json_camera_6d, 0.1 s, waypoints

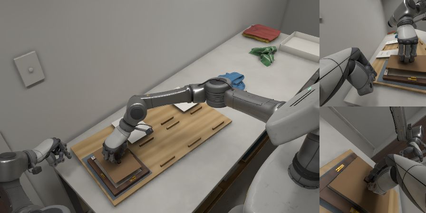R -176 211 1072, -10 70 71, -73 43 -53, 9, tips 16 37 134, 25 62 135, 6 62 135, -11 60 131. L -360 197 1028, 43 50 75, -20 86 -47, 0, tips 22 -48 87, 19 -52 135, 7 -47 80, -11 -44 71. Base. Camera 1677, -2 -76 -65
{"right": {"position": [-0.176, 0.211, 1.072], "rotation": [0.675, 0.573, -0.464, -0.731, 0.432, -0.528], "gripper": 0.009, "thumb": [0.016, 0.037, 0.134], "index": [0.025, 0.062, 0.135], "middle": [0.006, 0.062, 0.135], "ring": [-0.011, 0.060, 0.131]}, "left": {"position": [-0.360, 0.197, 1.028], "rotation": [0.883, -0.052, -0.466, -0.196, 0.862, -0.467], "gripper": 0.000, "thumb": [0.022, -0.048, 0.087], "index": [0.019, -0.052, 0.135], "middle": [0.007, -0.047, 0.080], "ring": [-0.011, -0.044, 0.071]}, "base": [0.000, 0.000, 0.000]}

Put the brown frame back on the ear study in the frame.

{"right": {"position": [-0.179, 0.213, 1.071], "rotation": [0.673, 0.581, -0.458, -0.732, 0.430, -0.529], "gripper": 0.000, "thumb": [0.016, 0.056, 0.127], "index": [0.023, 0.053, 0.132], "middle": [0.006, 0.055, 0.132], "ring": [-0.011, 0.058, 0.130]}, "left": {"position": [-0.359, 0.197, 1.028], "rotation": [0.884, -0.051, -0.465, -0.196, 0.862, -0.468], "gripper": 0.000, "thumb": [0.023, -0.048, 0.087], "index": [0.019, -0.052, 0.135], "middle": [0.007, -0.047, 0.081], "ring": [-0.011, -0.043, 0.071]}, "base": [0.000, 0.000, 0.000]}
